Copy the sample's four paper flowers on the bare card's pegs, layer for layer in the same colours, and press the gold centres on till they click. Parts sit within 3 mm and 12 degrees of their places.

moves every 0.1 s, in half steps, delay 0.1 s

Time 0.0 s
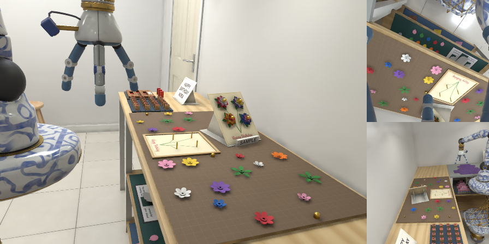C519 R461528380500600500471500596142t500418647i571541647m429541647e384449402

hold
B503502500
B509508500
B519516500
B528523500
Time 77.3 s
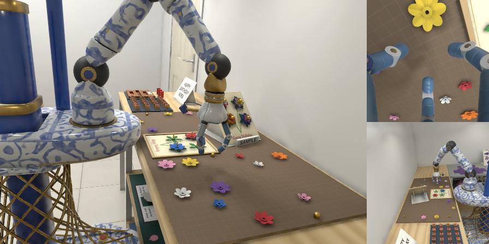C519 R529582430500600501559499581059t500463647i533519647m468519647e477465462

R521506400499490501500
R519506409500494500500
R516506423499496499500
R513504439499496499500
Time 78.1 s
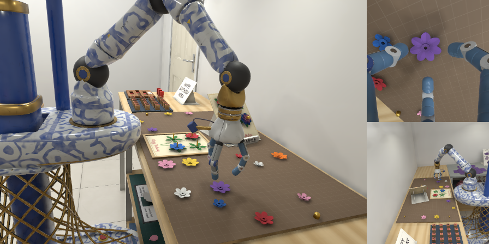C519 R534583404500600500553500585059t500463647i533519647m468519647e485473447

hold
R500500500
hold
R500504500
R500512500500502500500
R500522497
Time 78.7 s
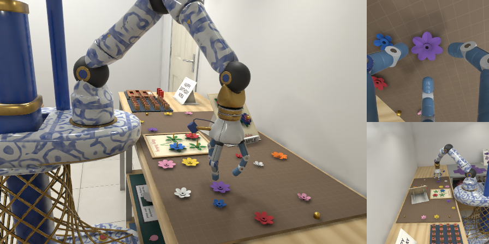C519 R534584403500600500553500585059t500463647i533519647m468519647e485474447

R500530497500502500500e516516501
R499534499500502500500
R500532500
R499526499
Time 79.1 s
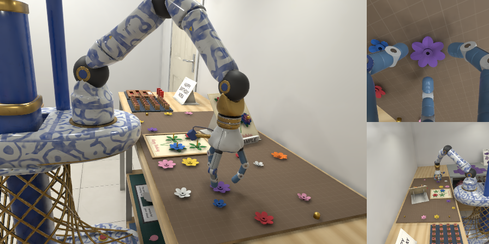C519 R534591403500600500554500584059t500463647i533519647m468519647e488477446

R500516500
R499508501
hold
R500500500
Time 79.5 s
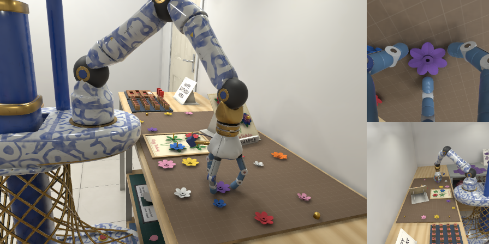C519 R534594403500600500554500584059t500463647i533519647m468519647e489478446

Rt500503500i497499500m503498500
Rt500509500i492496500m508496500
Rt500512500i489494500m511494500
Rt500511500i490494500m509495500
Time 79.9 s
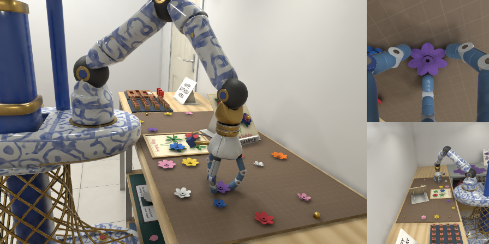C519 R534594403500600500554500584048t500469647i528517647m472516647e489478446

Rt500502499i496498499m504498499
Rt500504498i494497497m506496497
hold
hold
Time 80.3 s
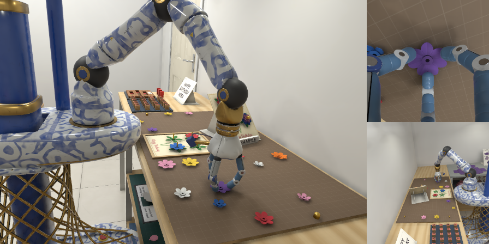C519 R534594403500600500554500584038t500474646i524514646m477513647e489478446

hold
R500492500t500503499i496497499m505497499
R500482500
R500468503500502500500
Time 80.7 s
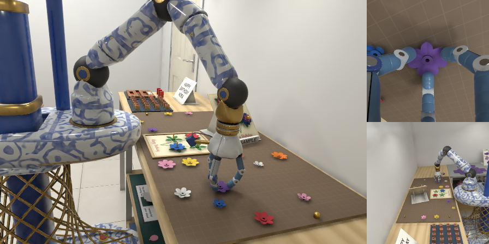C519 R534592403500600500554500584038t500473646i523515646m477514647e488478446

R499456510
R496448529500504500500
R492444547500506500500
R490452570500508500500
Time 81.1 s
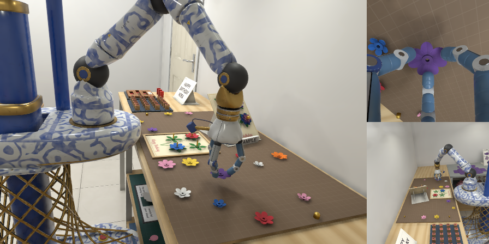C519 R533581409500600500557500582038t500473646i524514646m477514647e483471451

R487462586500510500500t500504499
R486474595501512501500i495496498m505497498
R484484597501514501500
R486492598500516503500e470482554
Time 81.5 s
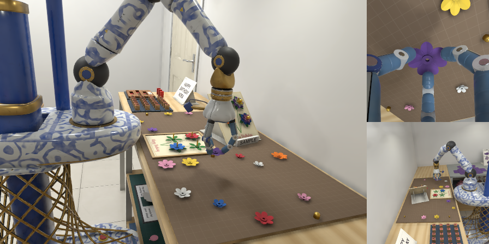C519 R530575428501600500564500577038t500473646i524514646m477513647e474463462

R486496601501516501500e473486554
R486500601500514500500e472486545
R484500597500514500500e473488538
R485500590501510501500
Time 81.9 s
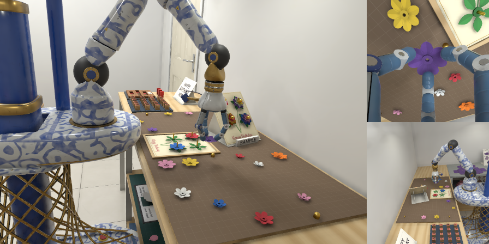C519 R527575450500600499572500569038t500473646i524514646m477513647e468460472

R488500581501508501500
R490500567501506501500
R492500553500504500500
R494500536
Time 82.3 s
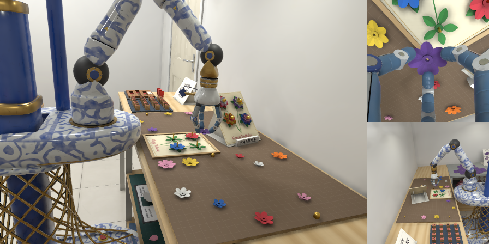C519 R525575465500600499576500565038t500473646i524514646m477513647e464459477

R495498523501502501500
R498498511
hold
hold
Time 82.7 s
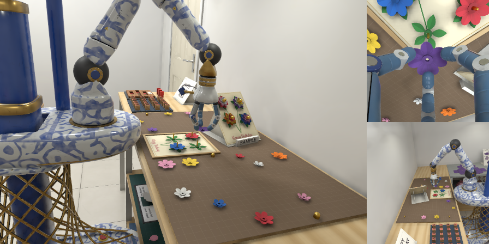C519 R524575468500600500576500565038t500473646i524514646m477513647e463459478

hold
R496506502
R492512503
R486520506500504500500
R485528508500506500500
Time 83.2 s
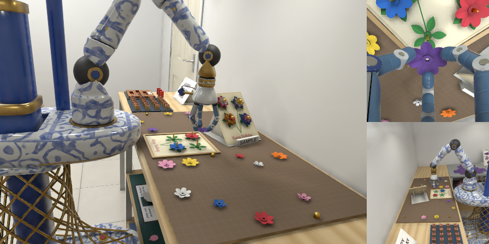C519 R523577469500600500576500564038t500473646i524514646m477513647e464459479

R489534506500506500500
R496536502
R499532499
R499526499
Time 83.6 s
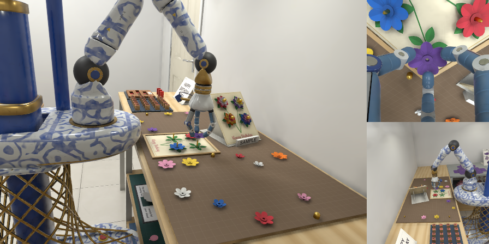C519 R521584470499600500579500562038t500473646i524514646m477513647e468462480

R500524500
R500524500
R500522500
R500516500
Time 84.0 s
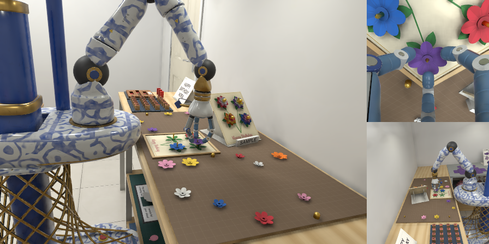C519 R521590470499600500579500562038t500473647i524514646m478513647e471464480

Rt500501499i498499499m501499499
R500502500t500494500i504502500m495502500
Rt500490500i508505500m490505500
Rt500490500i509505500m490505500
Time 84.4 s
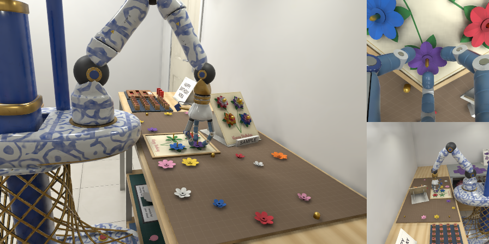C519 R521591470500600500579500562042t500470646i525515646m476514646e472464480

Rt500495500i506503500
hold
Rm499501500
hold
hold
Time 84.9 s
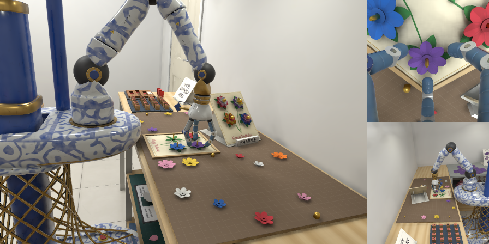C519 R521591470500600500579500562059t500463646i533519646m467519646e472464480

R500492500
R500480500
R504466498500500497500
R510454498t500502500i498499500m502499500
R530446497498498496500t500508500i493496500m507496500e476488502
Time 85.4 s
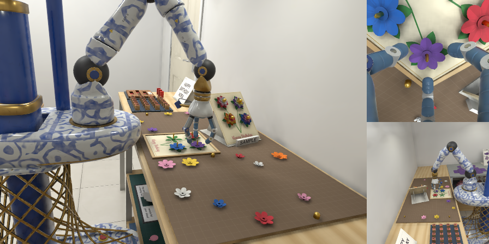C519 R521586469501600500579499562059t500463646i533519646m467519646e467461479

R552444496497496492500t500512500i490494500m510494500
R575452493495494487500t500512500i490494500m510494500
R589462489495492485500t500512500i490494500m510494500
R599480490495490482500t500510500i490494500m510494500
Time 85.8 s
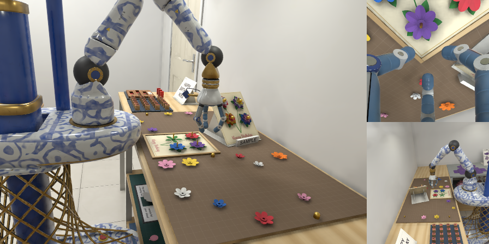C519 R534575468508600498576496565035t500476647i523513647m477513647e467462480

R603494491495490479500t500503499i495498499m504498499
R603508491493490475500t500501500i499500500m501499500
R603516491493488475500i499500500m501500500
R602520493495488476500t500504499i495497498m505497498
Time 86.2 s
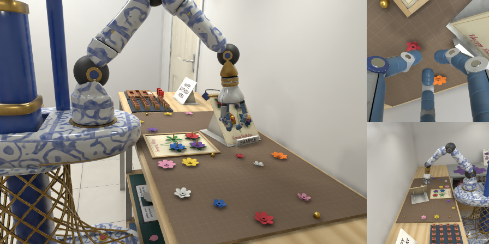C519 R556574466523597495570487571022t500482646i516510646m483510646e477468480

R600522491493490478500t500501500i499499500m501499500
R593522493495492482500t500501500i499499500m501499500
R585520494496492483500t500504499i496497498m504498498e547546499
R571518494498494487500t500499500i500500501m500501500e538542500
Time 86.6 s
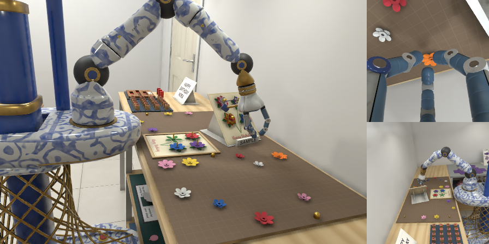C519 R577578465536593493563482576017t500484646i514508646m486508646e488478480

R556514495498496490500t500503499i496498499m504498499e531536496
R540510498t500499501i502501502m499501502e521524495
R524506498t500501500i498499499m501499500
R511504500500500497500t500498501i502501501m498501501
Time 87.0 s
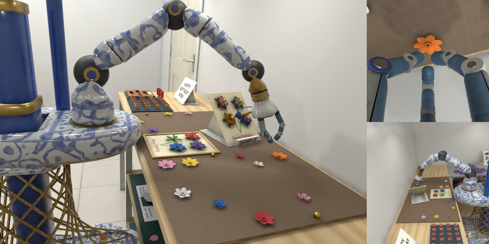C519 R588581464541591493560479578013t500485646i512507646m488507646e493484479

R503502500
hold
hold
R506502500
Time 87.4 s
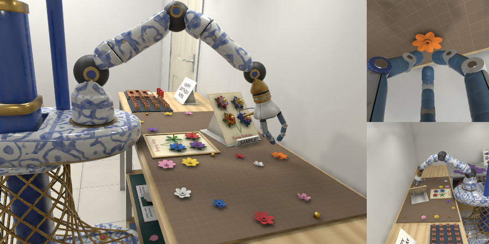C519 R589581464542591493559479578015t500484646i513508646m486508646e493484479

R513504498
R524508495
R534510493
R542516493
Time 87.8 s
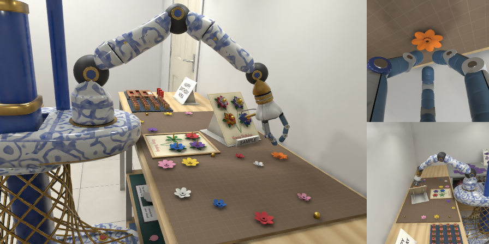C519 R593582463541591493559479578015t500484646i513508647m486508646e496489478

R549518491
R550522489
R546526491
R534530496
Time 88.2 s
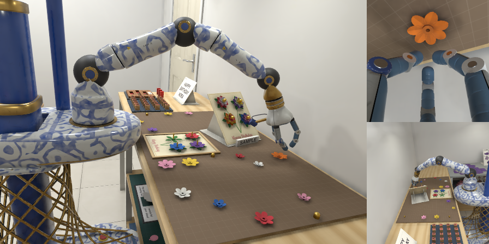C519 R603587462541591493559479578015t500484647i514508647m486508646e503501475

R520530496
R508524497
R501516499
R494508500
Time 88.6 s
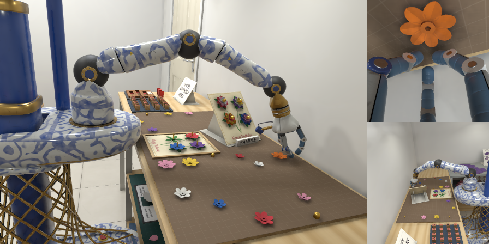C519 R607593461541591493559479578015t500484647i514508647m486508646e506506474

R489502500
R482500499
R476500500
R466498501
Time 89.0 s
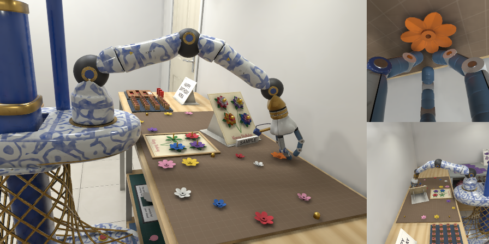C519 R604594461542591493559479578015t500484647i514508647m486508646e504502475

R459498500
R456500500
R459500500
R465500500
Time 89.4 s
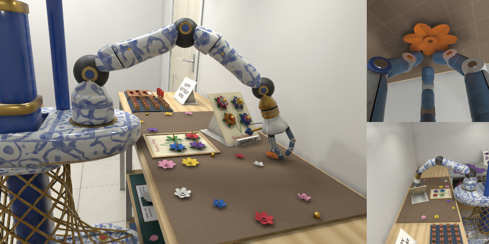C519 R596594461542590493559478578015t500484647i514508647m486508646e500494476

R470500500
R479500500
R484500499
hold
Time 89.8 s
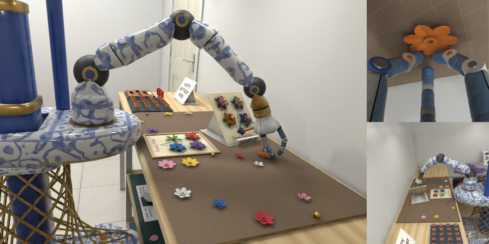C519 R590594461542591493559479578015t500484647i514508647m486508646e498490476

hold
hold
hold
R500490500
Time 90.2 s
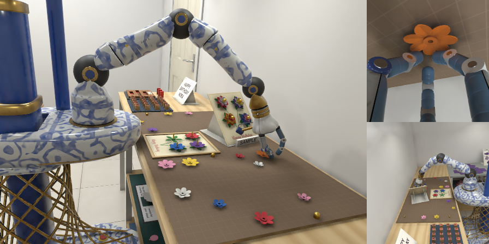C519 R589594461542591493559479578015t500484647i514508647m486508646e498490476

R500478500t500497500i503502500m497501500
R499462501t500491500i508505500m492504500
R497452500500500503500t500487500i512507500m488507500
R496454502503506511500t500484500i515508500m485509500e492492512
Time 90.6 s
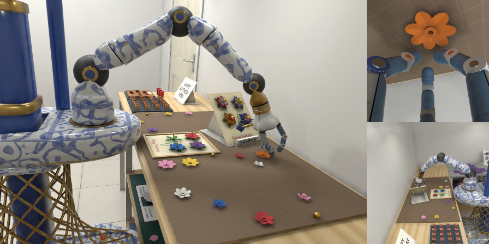C519 R589588461542591493559479578026t500478647i518510646m482510646e495486476

R493464502507512522500t500486500i513507500m487508500
R489478503508514529500
R485488502508516532500
R483496504508516529500t500499500
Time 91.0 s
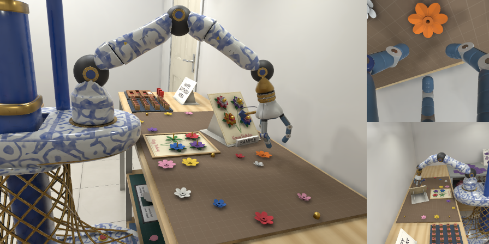C519 R587581461525597495568486572058t500462647i532518647m468519646e498490477

R483504504508514527500
R483508504508512524500
R486508503507510520500
R490506502503508514500
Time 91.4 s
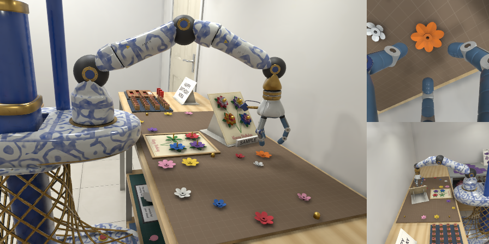C519 R583582462506600499577496564060t500462647i533519647m467519646e502497474

R492506503502504510500
R494504500
R499502499501500501500
hold
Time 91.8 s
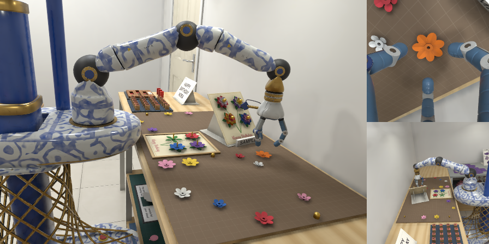C519 R581583463500600500579500561060t500462647i533519647m467519646e503499473

hold
R500504503500504500500
R500510503500508500500
R501514501500514500500
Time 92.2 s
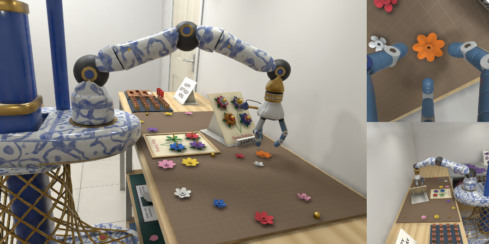C519 R581584463500600500580500560060t500462647i533519647m467519646e503500473

R501518501500520500500
R501520501500526500500
R501522501500528500500
R500524500500524500500
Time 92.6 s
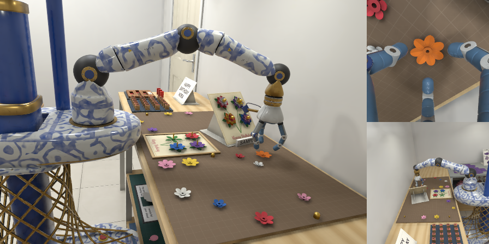C519 R581588463500600500589500546060t500462647i533519647m467519646e504503474

R499526501500518500500
R500524500
R500516500
hold
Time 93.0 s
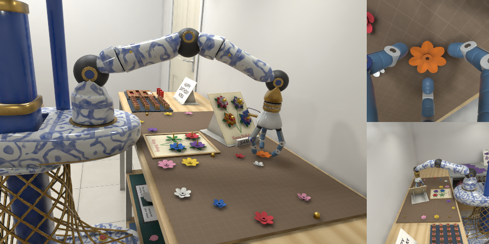C519 R581593463500600500593500537060t500462647i533519647m467519646e505505474

hold
R500500500
Rt500506500i495498500m504497500
Rt500511500i490495500m509495500
Rt500512500i490494500m510494500
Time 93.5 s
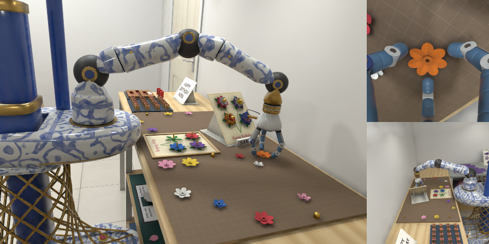C519 R581594463500600500593500537055t500465647i531518647m469518646e505505474

Rt500505500i491495500m510495500
Rt500505500i501500500m504498500
Ri502501500m504498500
Rt500503499i495497498m504498498
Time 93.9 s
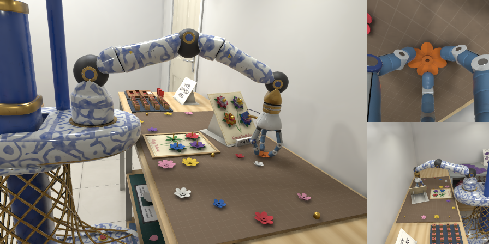C519 R581594463500600500593500537038t500474647i524514647m477514647e505505474

Rt500504498i492496498m505497498
hold
hold
R500492500
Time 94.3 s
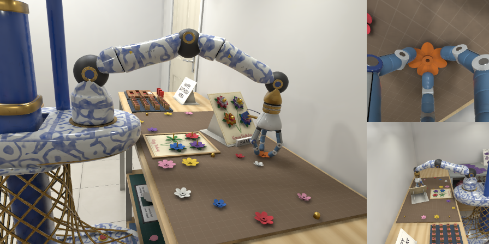C519 R581594463500600500593500537038t500474647i524513647m476513647e505505474

R500480500
R496464502
R487450502
R469440504500496500500
